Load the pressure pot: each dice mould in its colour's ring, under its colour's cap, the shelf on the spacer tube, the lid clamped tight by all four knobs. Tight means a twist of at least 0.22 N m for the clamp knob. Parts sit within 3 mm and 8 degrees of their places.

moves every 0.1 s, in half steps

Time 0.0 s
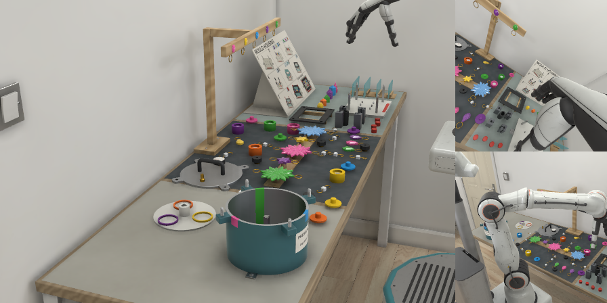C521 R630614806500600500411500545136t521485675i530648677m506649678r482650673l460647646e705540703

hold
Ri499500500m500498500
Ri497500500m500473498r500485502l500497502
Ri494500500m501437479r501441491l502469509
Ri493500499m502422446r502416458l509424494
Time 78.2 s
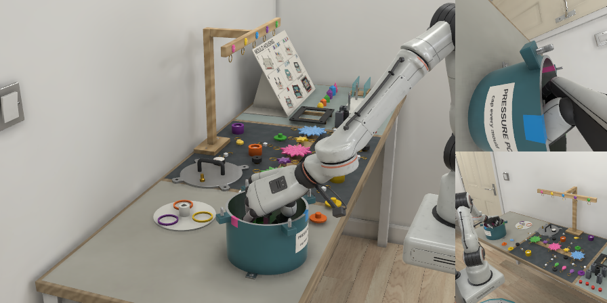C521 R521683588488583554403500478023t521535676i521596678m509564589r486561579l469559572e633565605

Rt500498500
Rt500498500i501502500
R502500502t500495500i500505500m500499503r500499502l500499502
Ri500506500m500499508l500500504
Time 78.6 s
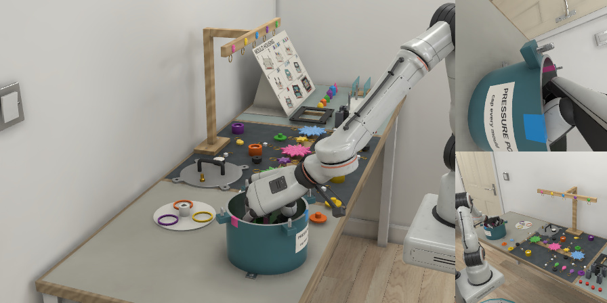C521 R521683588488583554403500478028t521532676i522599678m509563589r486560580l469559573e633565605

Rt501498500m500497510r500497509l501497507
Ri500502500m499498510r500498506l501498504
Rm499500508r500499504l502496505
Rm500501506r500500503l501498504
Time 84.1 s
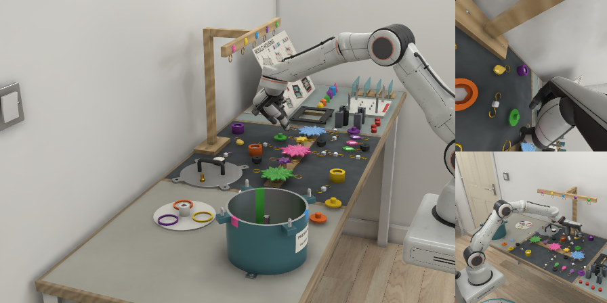C521 R543678767545583533446496584031t521530677i522604678m509562605r486558593l469556585e610586658

hold
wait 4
R502516498t500506500i500496500
R502534498500500502500t500511500i500491500
R502538498t500512500i500489500
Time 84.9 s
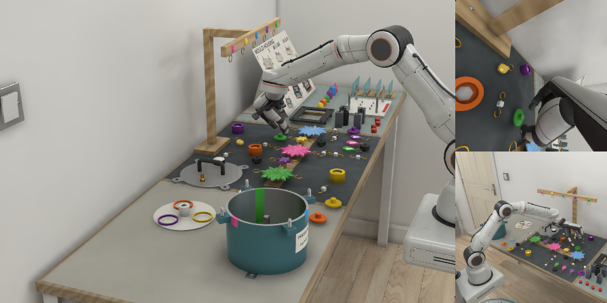C521 R543682767545583533446496584024t522535677i522600678m509562605r486558593l469556585e609587659

R502526498t500512500i500489500
R502514498t500511500i501489500
R502504498t500510499i501489500
Rt500504500i500495500
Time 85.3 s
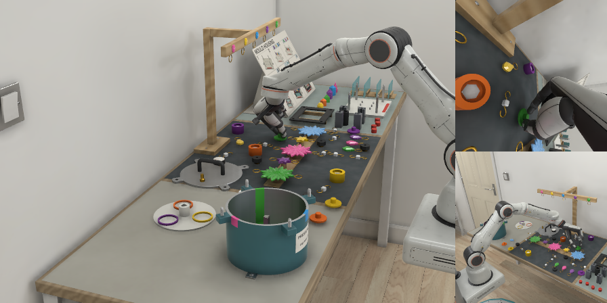C521 R544686767545583533446496584003t522549677i523586678m509562605r486558593l469556585e608588659

Rt500503500i500495500
Rt500501499i500498499
Rt500504498i500496498m500500496r500500497l501500497
Rt500503499i500497499r500500496
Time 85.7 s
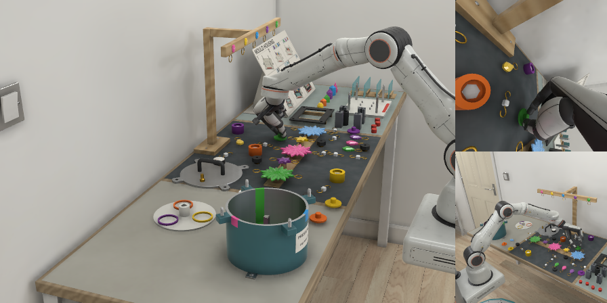C521 R544686767545583533446496584001t522551676i522583677m509562603r486558592l470556583e608588659

Rt500505499i500496499m500500495r500500496l501501496
Rm500500495r500500496l501501496
Ri501496499r500500496
Rm500500496r500501496l500501497
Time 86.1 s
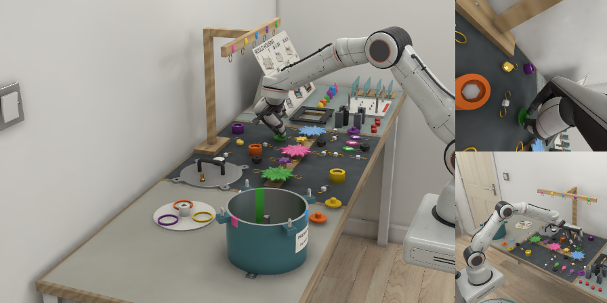C521 R544686767545583533446496584000t521551676i522583678m510562598r486558587l470557579e608588659

Rl500501498
Rm500500498r499502498l500501498
Ri500496499m500500498
R500494500
R500472498
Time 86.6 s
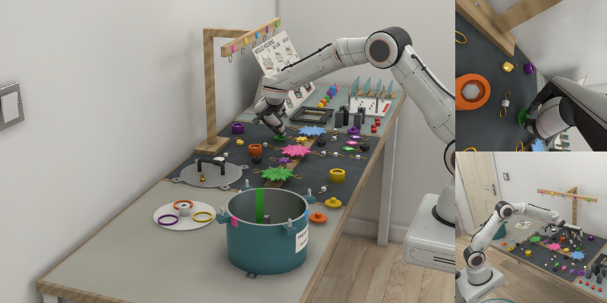C521 R544686767545583533446496584000t521551676i523583678m510562595r486559585l469558577e608588659

R501446496
R500436482
R497442463498496500500
R492450429498492500500
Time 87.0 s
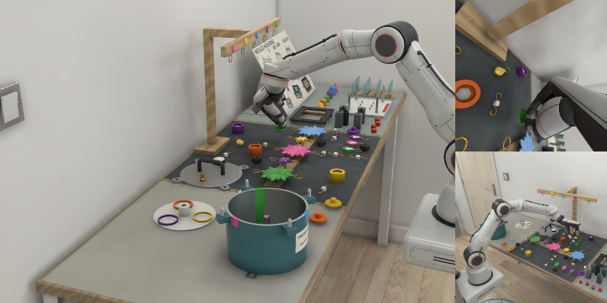C521 R543675763544583533445496583000t521551676i522583678m510562594r486559585l469558577e612582655

R485454399500490500500
R485462383500488498500
R484470376500486498500
R484476374498484500500
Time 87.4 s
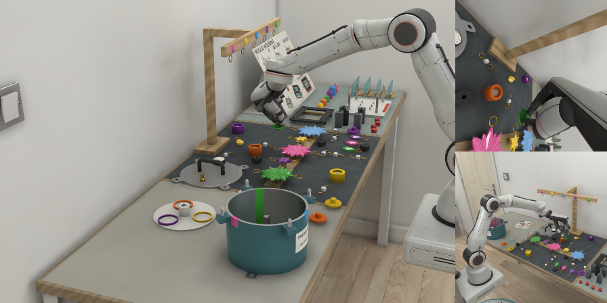C521 R540667743541583538438495579000t521551676i522583678m510562594r486559585l469558577e619572641

R485478373498482500500
R485478373498482500500
R485478373496482497500
R486480375496480497500
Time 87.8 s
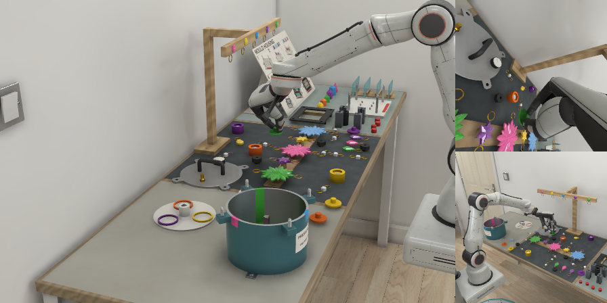C521 R536661712535583544427495568000t521551676i522583678m510562594r486559585l469558577e629566629

R487480373496480499500
R485480371496478499500
R485482373496478499500
R486482375498478500500
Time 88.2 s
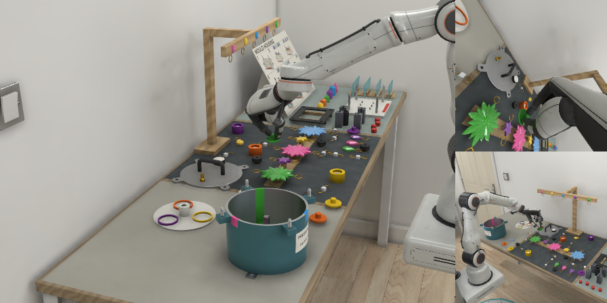C521 R533658689528583549417495556000t521551676i522583678m510562594r486559585l469558577e638562621

R487480373498476500500
R487480373496474499500
R487482373496474499500
R489484373496474499500
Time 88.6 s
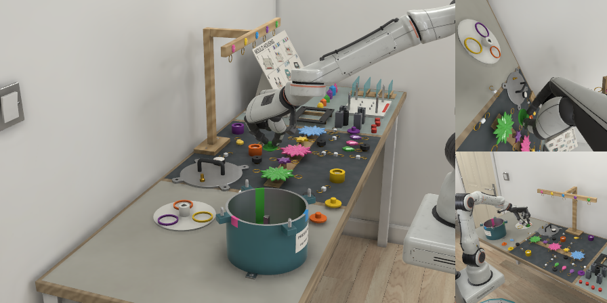C521 R529653658517582554407495538000t521551676i522583678m510562594r486559585l469558577e646561617

R489484373496474499500
R488482375498474500500
R489482371498472498500
R489484373496472497500
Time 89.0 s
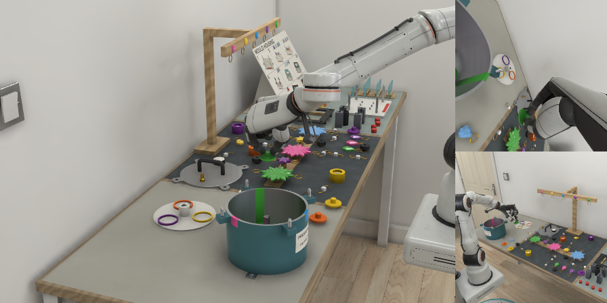C521 R526649631506582557402495518000t521551676i522583678m510562594r486559585l469558577e650561616

R488486375496474499500
R490488376496474499500
R489494380496472499500
R488502387498474500500
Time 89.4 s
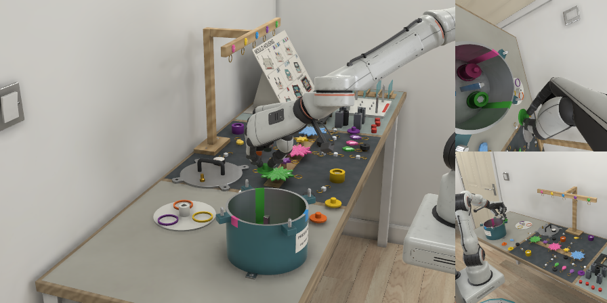C521 R523647603495582557400496498000t521551676i522583678m510562594r486559585l469558577e648561614

R490516408498480500500
R492532439496486499500
R496546469496492499500
R498554487498496502500
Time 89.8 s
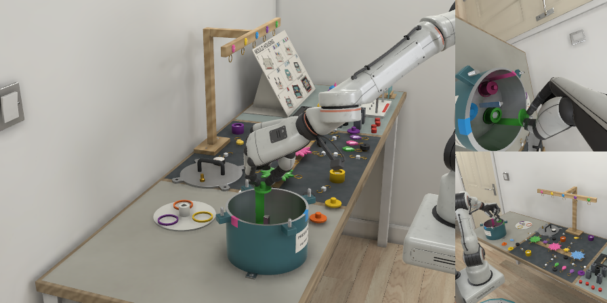C521 R521652589490582556401496487000t521551676i522583678m510562594r486559585l469558577e644562610

R499552496
R502534500
R502512502
hold
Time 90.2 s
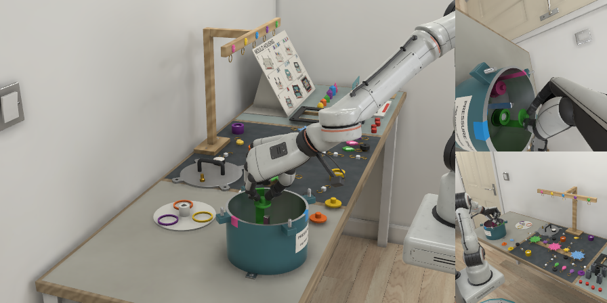C521 R521661588489583555401496486000t521551676i522583678m510562594r486559585l469558577e641562609

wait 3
R502500502
hold
R502498502
R502498502
hold
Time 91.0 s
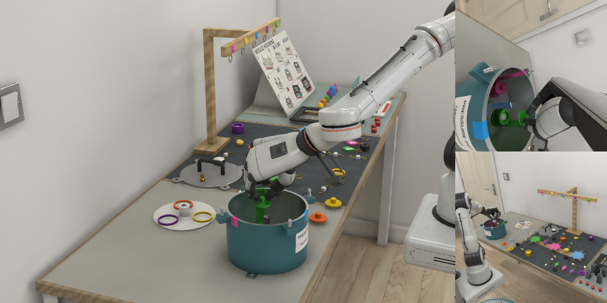C521 R521661589489583555401496486000t521551676i522583678m510562594r486559585l469558577e641562609

hold
R502518500500500498500
R504540501
R504556501498500498500
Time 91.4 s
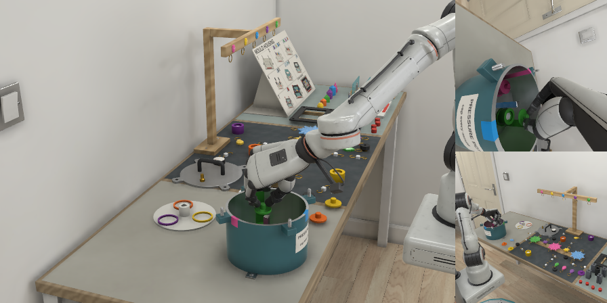C521 R521666589490583555401497486000t521551676i522583678m510562594r486559585l469558577e639563608

R502556500
R502548502
R502536502
R502518500
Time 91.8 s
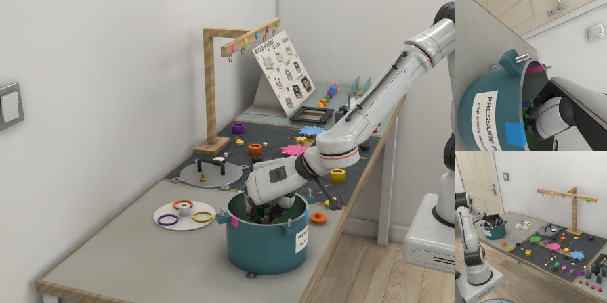C521 R521676589490583555401497487000t521551676i522583678m510562594r486559585l469558577e635564605

R502506500
hold
hold
hold
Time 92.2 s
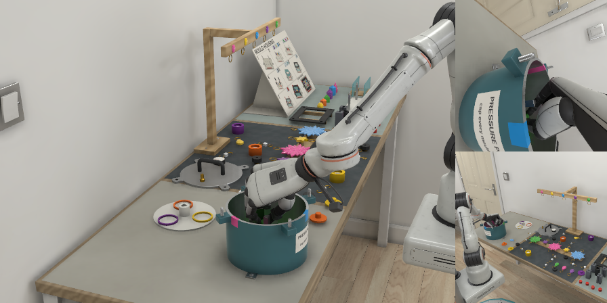C521 R521677589490583554401497486000t521551676i522583678m510562594r486559585l469558577e634564605

Rt500502499i500498499
Rt500499500i500499500
Ri500501500
Rt500498500i500502500
